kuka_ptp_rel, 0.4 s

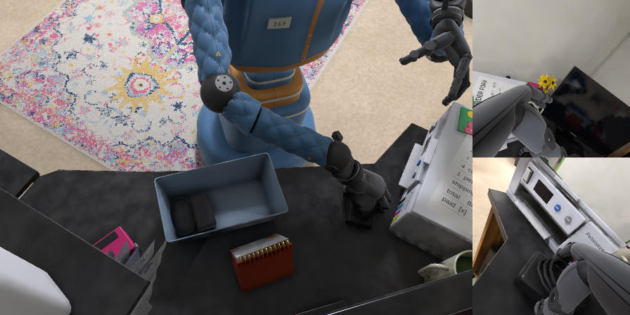R joints 90 11 -97 65 87 -36 -10, 657 55 23, 8 4 -100, 46 88 7, 65, tips 17 5 124, 27 87 125, 6 87 125, -16 87 121. L joints 55 29 -14 140 37 -90 107, 544 145 358, 43 -84 -32, -88 -47 6, 96, tips 17 13 122, 29 -106 124, 6 -107 125, -18 -107 121. Torso joints 240. Camera 955 -404 1009, -44 15 -88, 26 96 3

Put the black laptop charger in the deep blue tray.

R: PTP_REL {A1 5.66, A2 1.60, A3 -0.66, A4 4.27, A5 1.41, A6 -2.53, A7 4.75}
R: GRIP(49.9)
R: SET_thumb({thumb_x 0.0, thumb_y 1.0, thumb_z -0.5})
R: SET_index({index_x -0.2, index_y -1.7, index_z -1.0})
R: SET_middle({middle_x 0.0, middle_y -1.4, middle_z -0.5})
L: PTP_REL {A1 0.06, A2 0.01, A3 0.01, A4 0.10, A5 0.03, A6 -0.10, A7 0.06}
